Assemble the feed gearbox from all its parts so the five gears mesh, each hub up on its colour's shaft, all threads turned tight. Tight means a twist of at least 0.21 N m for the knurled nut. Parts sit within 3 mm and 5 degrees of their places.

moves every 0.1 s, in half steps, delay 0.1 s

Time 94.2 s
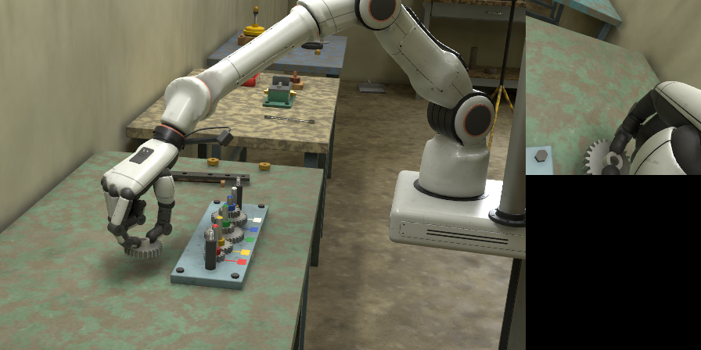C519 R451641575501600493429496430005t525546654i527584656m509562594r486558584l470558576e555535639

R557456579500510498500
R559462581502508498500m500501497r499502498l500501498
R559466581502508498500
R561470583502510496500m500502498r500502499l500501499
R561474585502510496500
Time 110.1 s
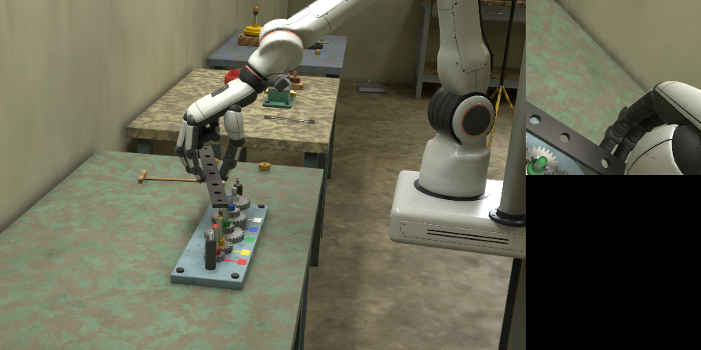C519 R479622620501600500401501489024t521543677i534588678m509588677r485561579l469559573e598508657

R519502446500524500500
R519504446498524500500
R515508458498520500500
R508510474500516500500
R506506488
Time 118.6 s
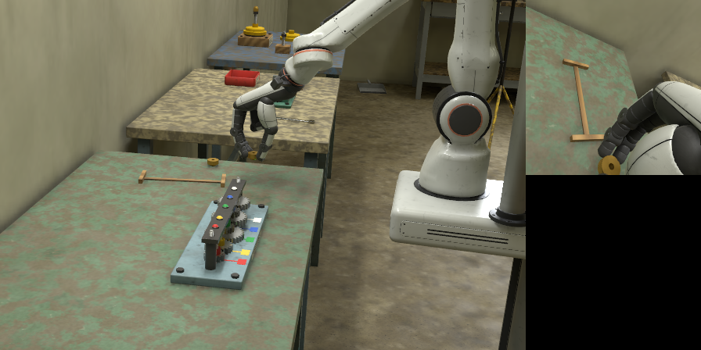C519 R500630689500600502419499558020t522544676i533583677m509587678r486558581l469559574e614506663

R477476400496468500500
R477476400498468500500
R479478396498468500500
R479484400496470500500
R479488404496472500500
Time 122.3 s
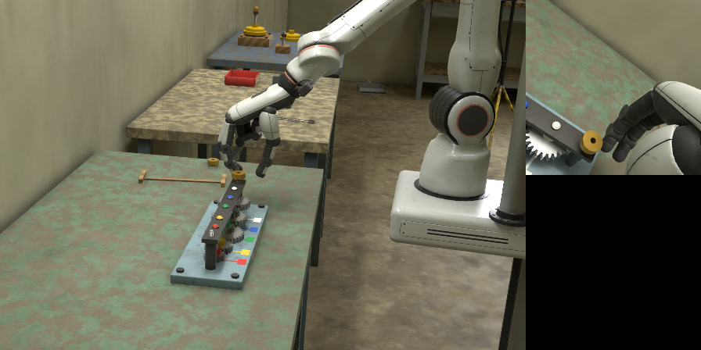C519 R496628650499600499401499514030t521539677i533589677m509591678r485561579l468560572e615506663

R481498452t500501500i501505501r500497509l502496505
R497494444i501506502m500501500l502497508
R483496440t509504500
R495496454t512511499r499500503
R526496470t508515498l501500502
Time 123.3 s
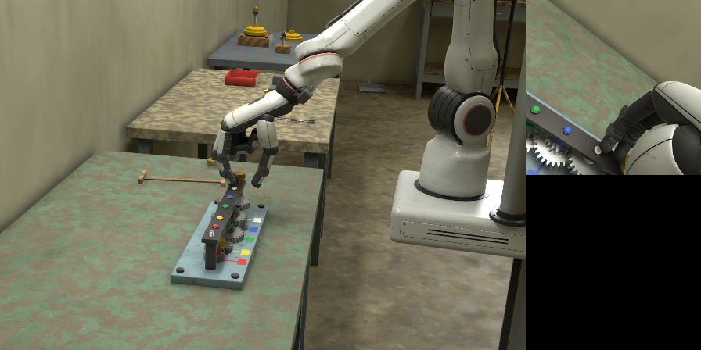C519 R496628633499600500401499514030t523542676i534592678m510593678r486557592l469556582e611507662

R507502568t499499500l501499501
R521500564m498492498
R527500560m499494498
R487500536i498490498m500499499
R434500505i498489497
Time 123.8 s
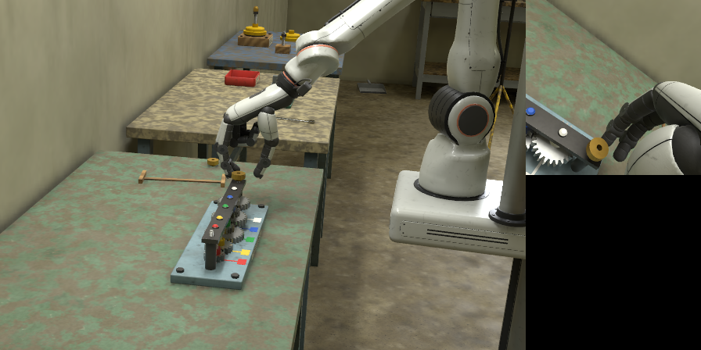C519 R498628648500600499401500514034t521540676i535600680m508592678r486557593l470555584e616506663

R436500475i499497499r500500501
R481500454i500501500l500500501
R497494444m500501501
R485494440t510504501
R495496452t513511500
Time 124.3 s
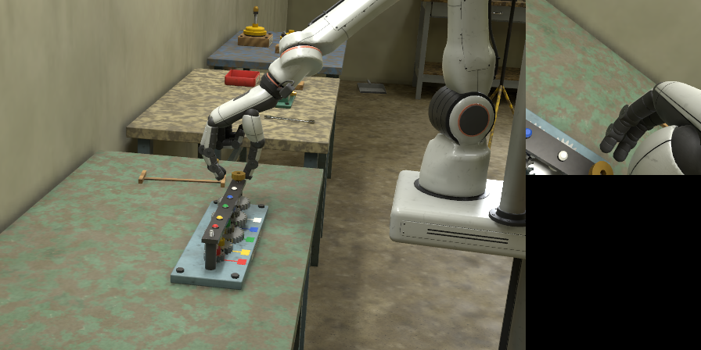C519 R489628642501600500401501514039t512531677i533592678m509592677r486557594l470555585e606507661

R524496472t509515499
R550498481t502505499
R552498481t498500499
R530500504t496498500
R501500538
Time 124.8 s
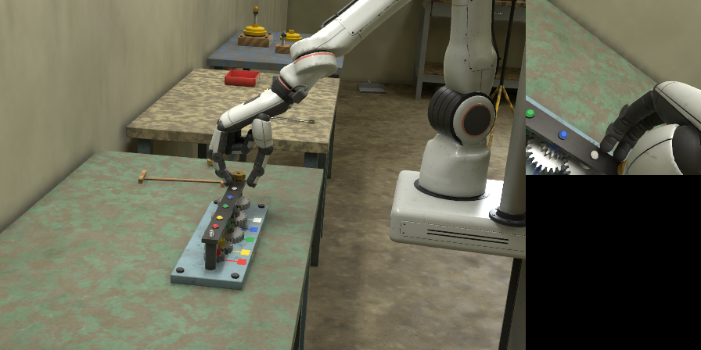C519 R495628633499600500401499515028t524543677i534592678m509593678r486557594l469555585e610507662

R495500560t499499500m500498499
R507502568m499494498
R521500566t500499500m499491497
R527500560m499493498
R487502538i498490499m500499500
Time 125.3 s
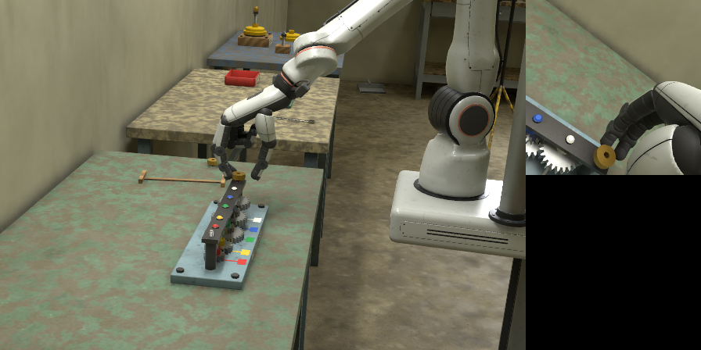C519 R496628645500600499401500514034t522541676i535601679m509593678r486557594l470555585e615506663

R434500505i498489498m500501500
R436498475i500497500m500502501
R481498452i500501500
R497496444
R483496442t510505500
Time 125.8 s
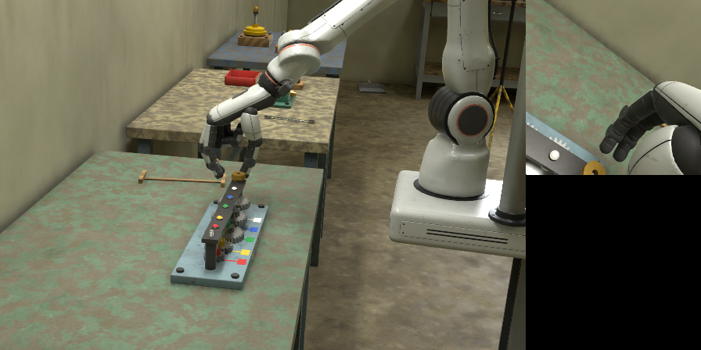C519 R489628645501600499401501514034t513536677i533591678m509592678r486557594l469555585e607507662

R493496454t511511499
R524498472t507514498
R550498483t501504499
R552498483t498499500
R528498504
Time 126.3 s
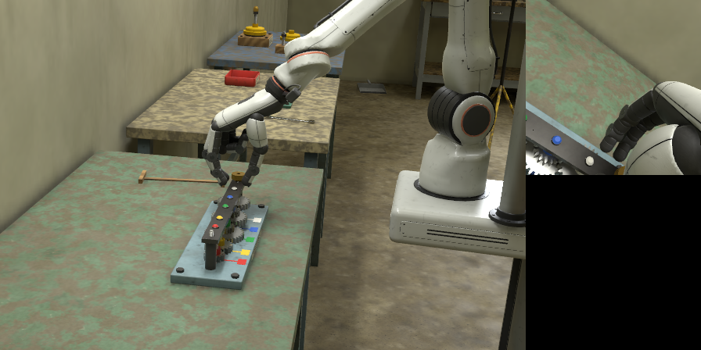C519 R492628634500600500401500515028t524543676i533592678m509592678r486557594l470555585e608507661

R503500536
R495502560
R507502570m499495498
R521500566m499492497
R527500558m500494497
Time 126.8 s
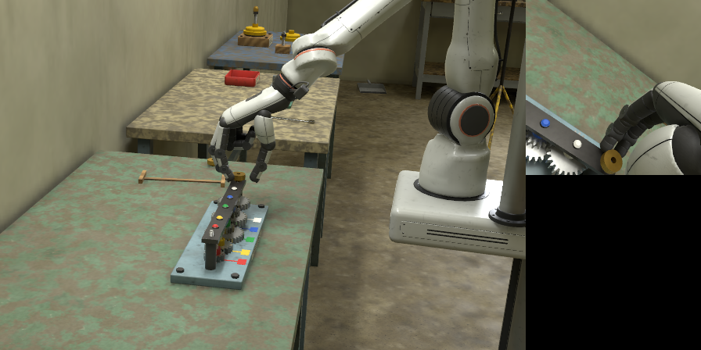C519 R495628642500600499401500514034t522541676i534596679m509596679r486557594l470555585e613506663

R487502536i499490498m500499500
R434500507i499490498m500501501
R432500495i500498499m500502501
R470500500i500501500
hold
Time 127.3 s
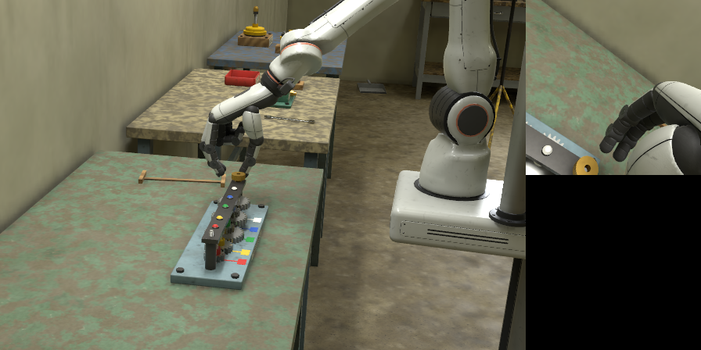C519 R488629649501600499401501514030t521540677i533591677m509592678r486557594l470555585e607507662

hold
hold
hold
R508498474
R513500446502500502500
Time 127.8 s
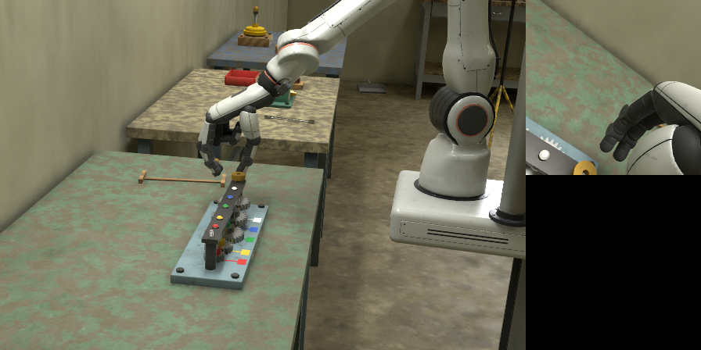C519 R487628649500600499401500514031t521540677i534592678m509593678r486557594l470555585e606507662

R499500436
R483498440t512503500
R497498456t513512499
R530498474t507512498
R552498481t500503500
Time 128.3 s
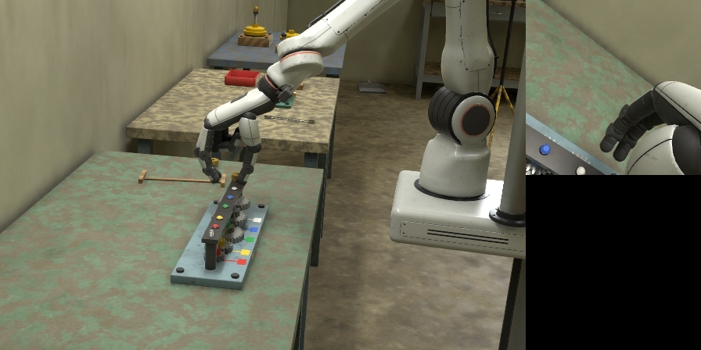C519 R487628636499600501401499514032t523539677i534592678m509593678r486557594l470555585e604507660

R550498483t497499500
R526500510
R499500544
R495500562
R509502570
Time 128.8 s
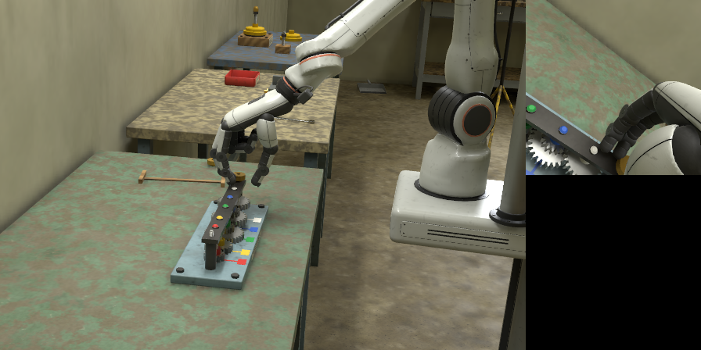C519 R495628635498600500401498514033t522540676i534592678m510598679r486557594l470555585e612507662

R523502564m499492498
R523500556
R478502532i498490499m500499500
R430498499i498490498m500501500
R444500469i500498499
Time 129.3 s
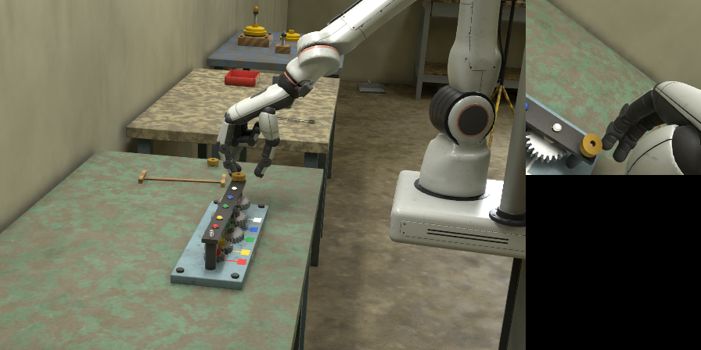C519 R495628649499600499401499514031t522540676i534593678m509591678r486557594l470555585e614506663

R487498450i500501500
R495496442500502502500
R481496442t511507500
R499496458t511513499
R532498476t505512499
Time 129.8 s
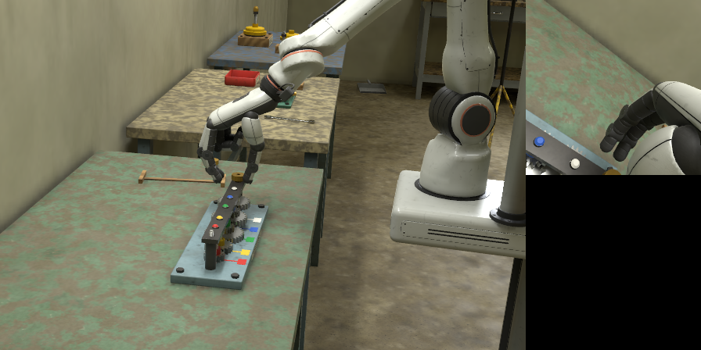C519 R487628638500600500401500515038t520533677i533593678m509593678r486557594l470555585e604507660

R552498483t500502500
R548498485t497498500
R524500510
R499500542
R497502562
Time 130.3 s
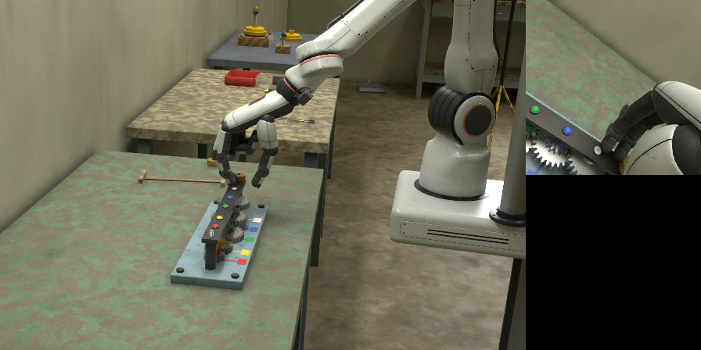C519 R496628633499600500401498515031t522541676i533593678m509594678r486557594l470555585e611507662

R509502570
R523500564m499491498
R523500554i499495499
R478502530i498489498m500499500
R430500501i499489498m500501500
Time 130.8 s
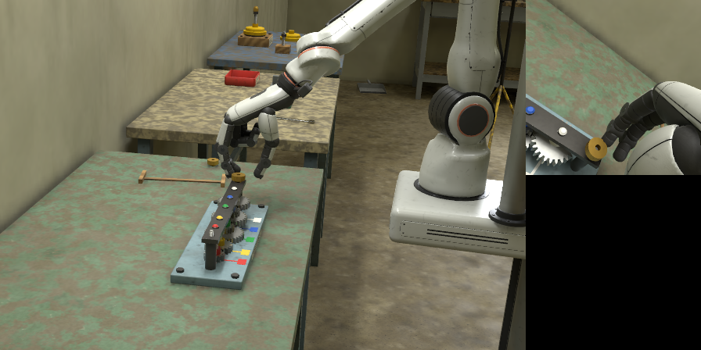C519 R498628648499600500401499515034t522540676i534600679m509591678r486557594l470555585e616506663

R442498469i500498499
R487498450i500501500m500501500
R495496442
R481496442t511506500i500502501
R497496458t511513499
